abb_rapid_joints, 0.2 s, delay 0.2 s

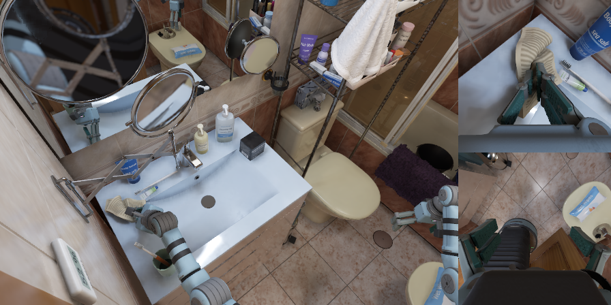R joints 70 0 45 0 -115 0, 552 -213 887, 0 0 -100, 0 -100 0, 120. L joints 52 53 36 11 -53 -129, 452 763 891, 36 66 -66, 93 -18 33, 5. Torso joints 249. Camera 51 398 1835, 61 7 -79, 14 -99 3
T_ROB_R: MoveAbsJ [69.6,-0.1,45.3,0.0,-115.0,0.1], vmax, fine, tool0;
T_ROB_R: g_MoveTo 119.9;
T_ROB_L: MoveAbsJ [51.8,52.7,35.6,11.0,-53.4,-129.0], vmax, fine, tool0;
T_ROB_L: g_MoveTo 4.8;
Set_torso [248.9];

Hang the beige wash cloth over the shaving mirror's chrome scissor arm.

T_ROB_R: MoveAbsJ [69.9,-0.2,44.8,-0.2,-114.8,0.1], vmax, fine, tool0;
T_ROB_L: MoveAbsJ [53.1,52.5,34.5,10.3,-53.8,-129.8], vmax, fine, tool0;
T_ROB_L: g_MoveTo 5.6;
